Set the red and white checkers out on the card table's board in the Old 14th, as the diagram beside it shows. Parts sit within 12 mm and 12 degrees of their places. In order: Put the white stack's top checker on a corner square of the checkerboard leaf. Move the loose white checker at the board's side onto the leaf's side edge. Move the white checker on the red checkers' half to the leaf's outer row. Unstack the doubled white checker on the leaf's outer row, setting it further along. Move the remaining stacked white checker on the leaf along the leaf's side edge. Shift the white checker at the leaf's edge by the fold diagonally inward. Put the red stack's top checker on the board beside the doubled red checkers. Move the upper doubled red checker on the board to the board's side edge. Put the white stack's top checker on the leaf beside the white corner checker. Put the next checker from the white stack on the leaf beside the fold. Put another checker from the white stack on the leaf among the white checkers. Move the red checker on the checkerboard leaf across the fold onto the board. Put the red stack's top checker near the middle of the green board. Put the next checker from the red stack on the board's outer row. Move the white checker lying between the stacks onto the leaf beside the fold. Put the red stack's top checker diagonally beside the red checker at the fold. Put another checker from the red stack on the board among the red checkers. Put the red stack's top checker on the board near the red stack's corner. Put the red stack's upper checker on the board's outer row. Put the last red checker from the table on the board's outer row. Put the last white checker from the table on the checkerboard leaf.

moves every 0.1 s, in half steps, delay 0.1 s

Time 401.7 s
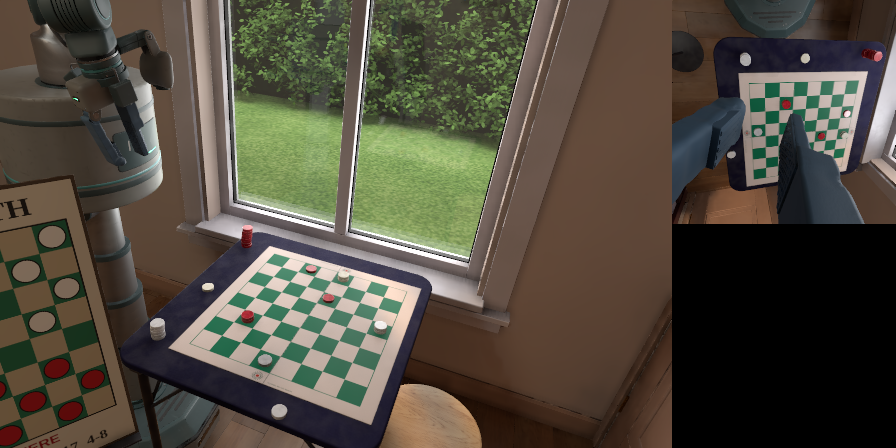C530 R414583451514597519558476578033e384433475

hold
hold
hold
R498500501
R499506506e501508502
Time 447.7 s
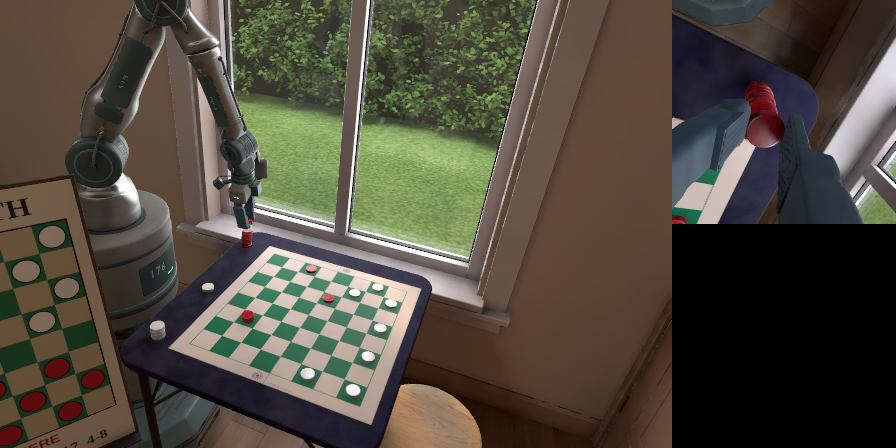C530 R446672552504597522519477595029e405522528

R505492468500504500500
R512494444500508500500
R515498423498510500500
R518502407496510501500
R521504401496512499500
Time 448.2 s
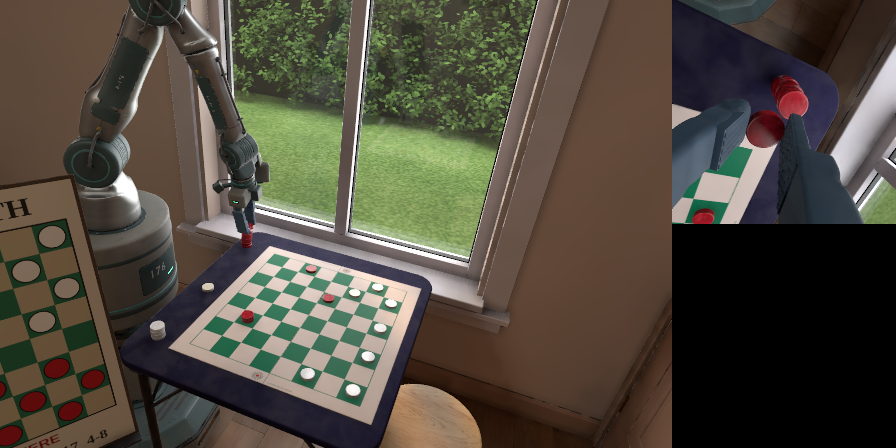C530 R449671541505597522523477595029e406522522

R521508398496514499500
R521508399494512500500
R521510400494512502500
R522510401494512502500
R522512400496512501500
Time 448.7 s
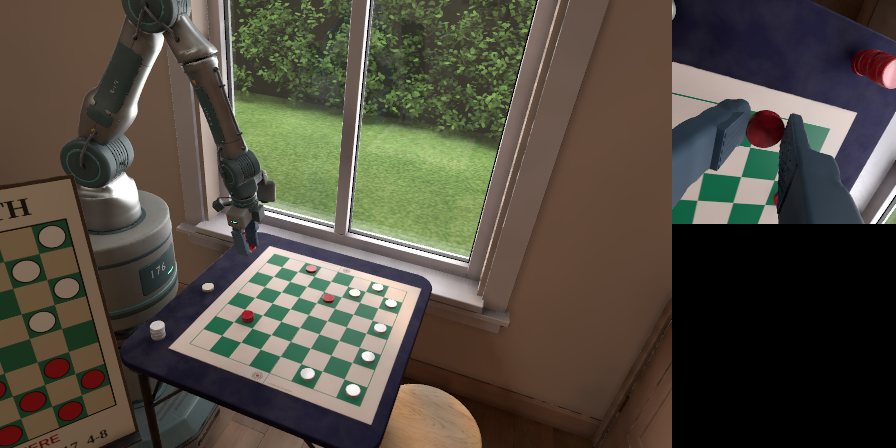C530 R454673515507598519534480592029e409524509

R521512398496512500500
R522514399494514501500
R522516400494514501500
R523518402495512503500
R522518400496512502500
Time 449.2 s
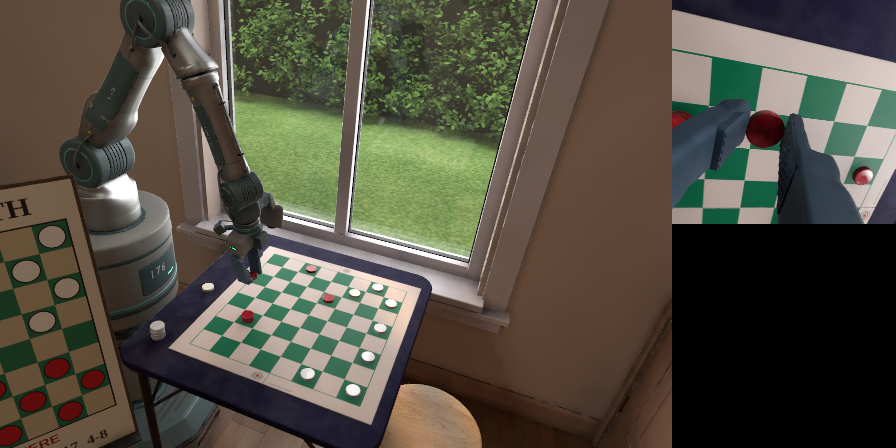C530 R460677488507599515544483588029e414529495

R521520402496512500500
R520522403496512500500
R521526408496512500500
R520530416496512500500
R515532435496510501500
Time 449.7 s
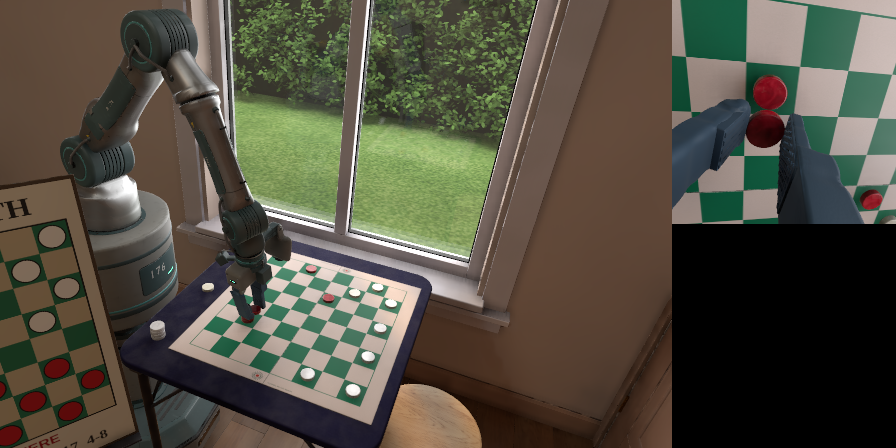C530 R466683463508599513554485583029e419537481

R509532457496508501500
R506526478
R502518493
R500508500500500500510
R500500503500500500504
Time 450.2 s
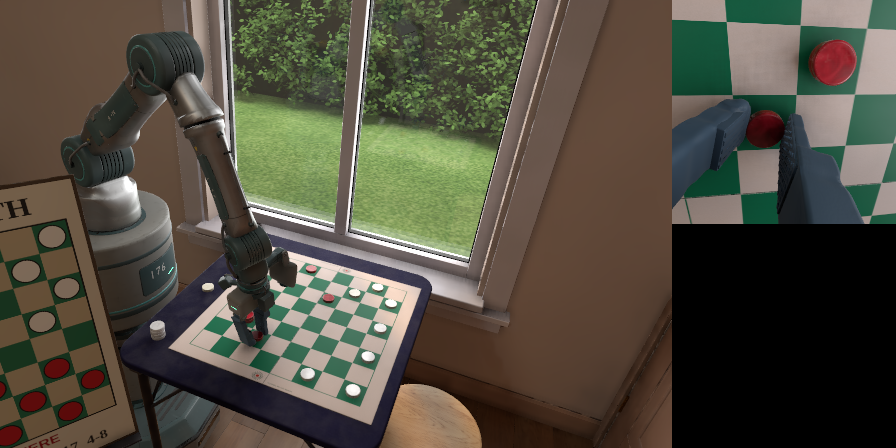C530 R468691452507599510559487580029e423545473

hold
hold
R497498502
hold
hold
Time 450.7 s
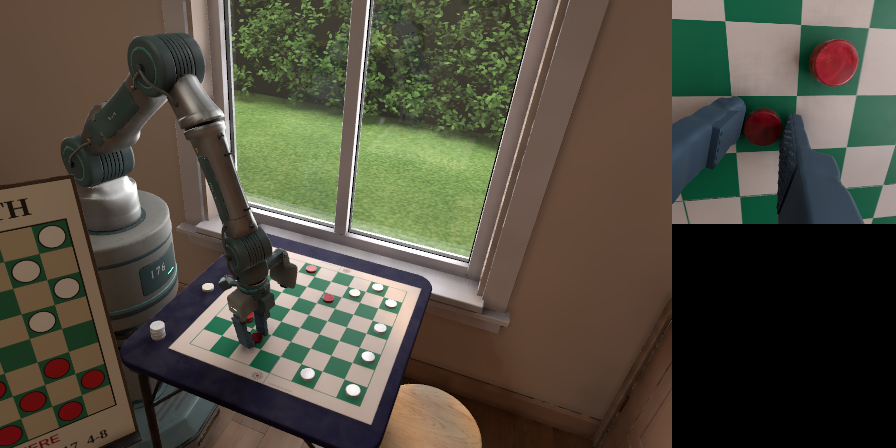C530 R468692452507599510559487580033e423545473

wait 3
R500498503
hold
hold
R500496503
hold
R500494503
R500480503
R498466507
R490464523503500498500
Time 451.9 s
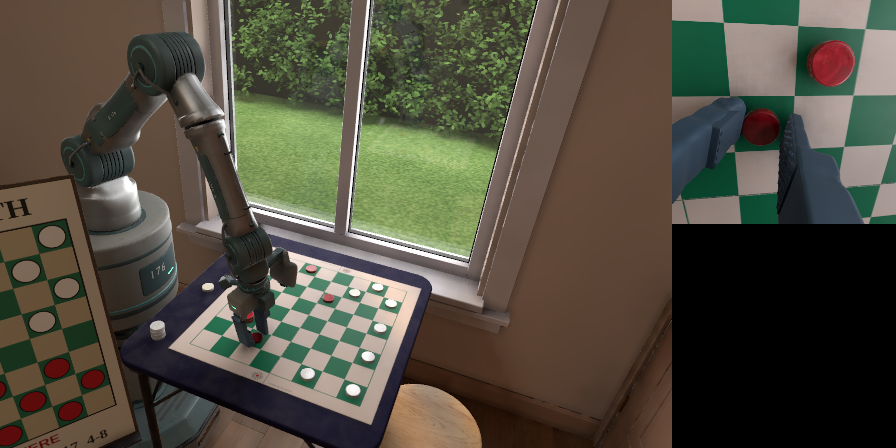C530 R468690452507599510559487580033e422544474

R481472542506500495500
R474482555508500494500
R471488562510500493500
R473494553510500493500
R480500540506500495500
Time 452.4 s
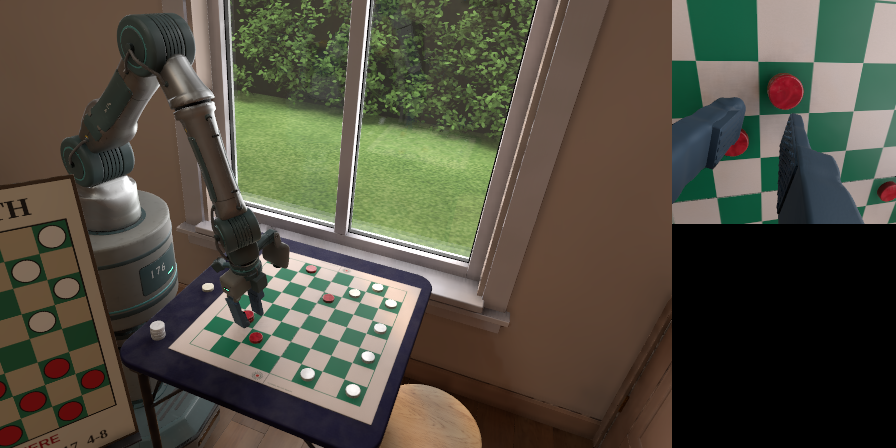C530 R464684463512598515558481579033e417537479

R489502521503500498500
hold
hold
hold
R498510501
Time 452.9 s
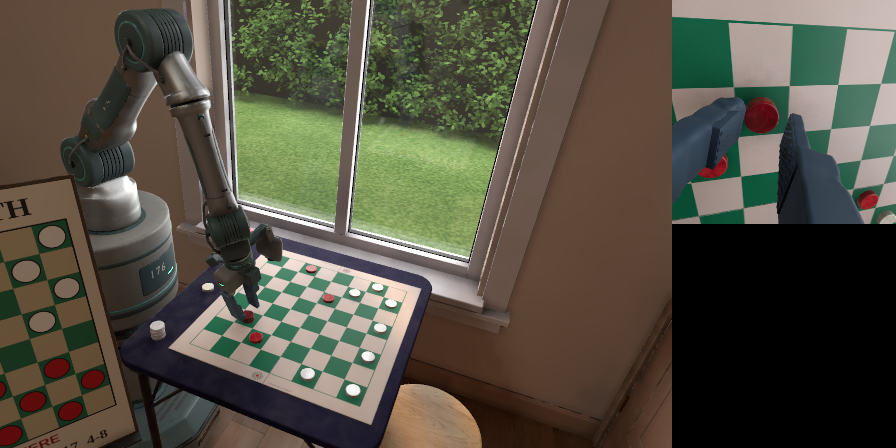C530 R461685468514597518557477579033e416536480

R498522501
R500524503
R500516503
R498506501
hold
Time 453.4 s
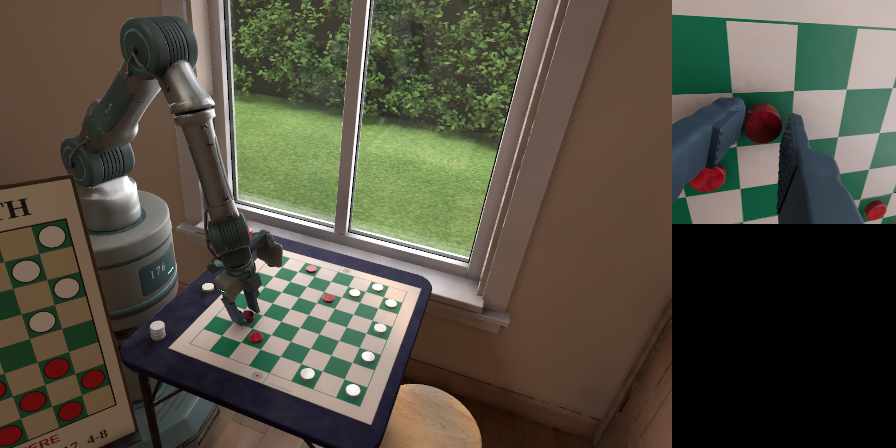C530 R461689468514597519557477579033e419539478

hold
R498498501500500500492
hold
hold
hold
R500494503500500500490
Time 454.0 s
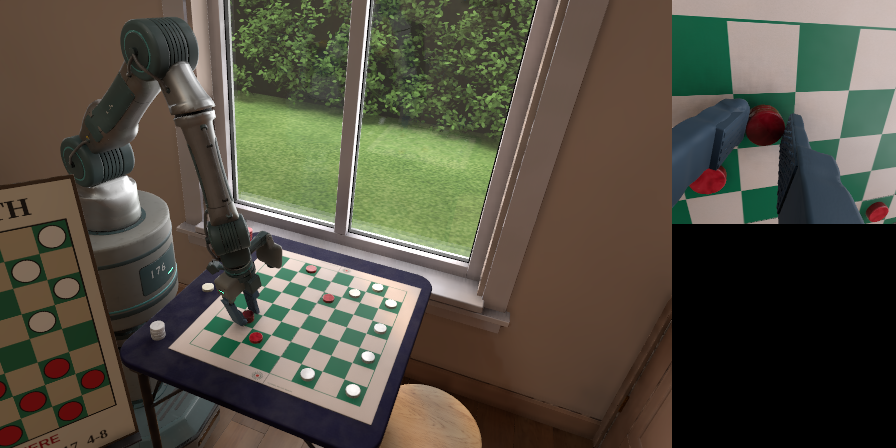C530 R461689468514597519557477579029e419539478

R498476501500500500490
R498460501500500500490
R498468501
R497486502
hold
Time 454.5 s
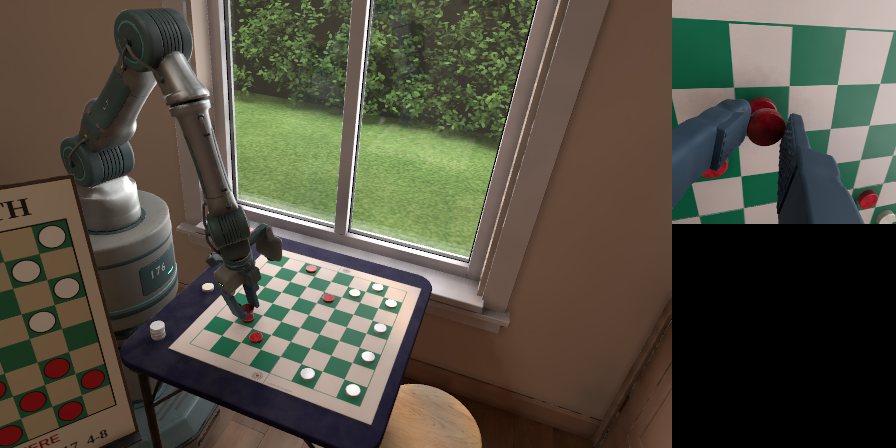C530 R461684468514597519558477578028e416536480

R498498501
R499498498
R492494483498500501500
R485490464497500502500
R477494440494500505500
R470504425492500506500
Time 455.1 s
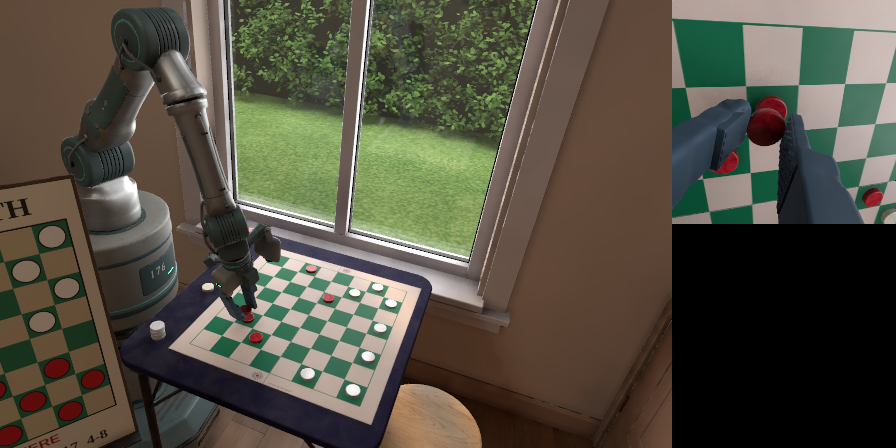C530 R460683464513598518558478579028e414535478

R469516423492500506500
R471524429491500504500
R480530450491500504500
R488530471
R494522492497500502500
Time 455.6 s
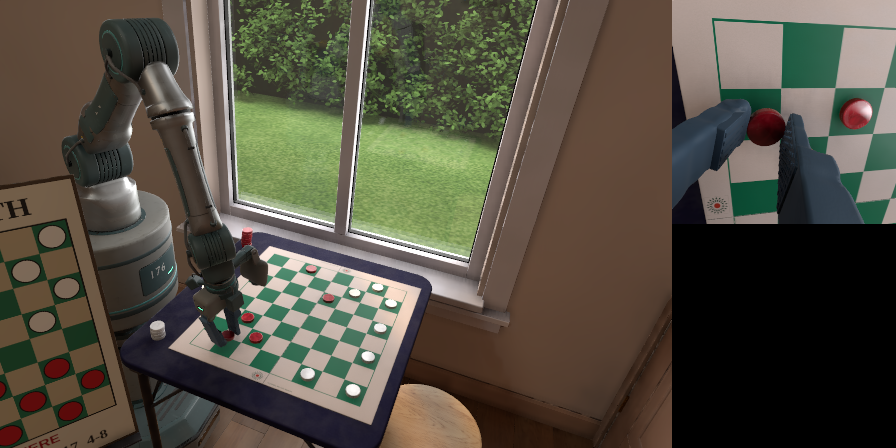C530 R453688446509599512558485580028e413540469

R497512500498500501510
R500504503498500501504
hold
hold
R498496501
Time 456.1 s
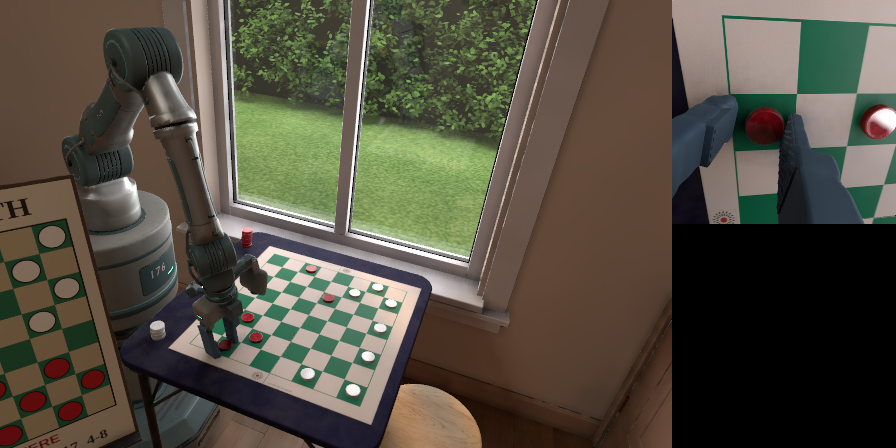C530 R452692445507599510559488580039e415542467

hold
hold
hold
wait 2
R500480503
R496464505
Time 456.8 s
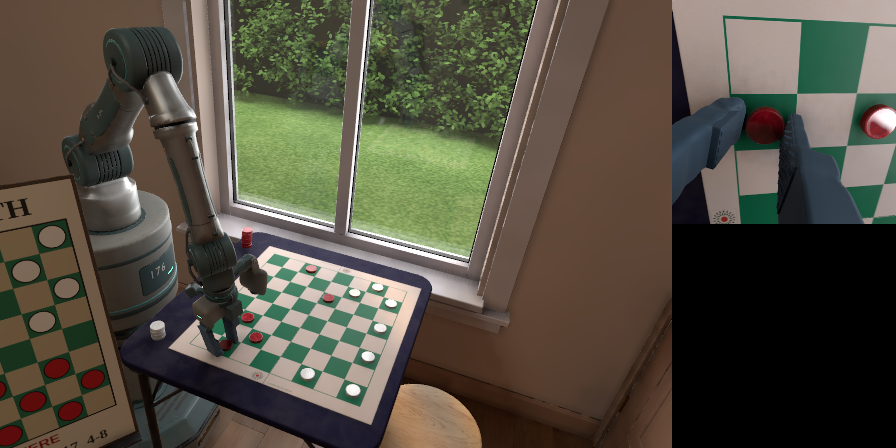C530 R452692444507599510559488580033e415542467

R476460508500500497500
R450466510502500496500
R427472512505500496500
R415478514506500495500
R409482516506500495500
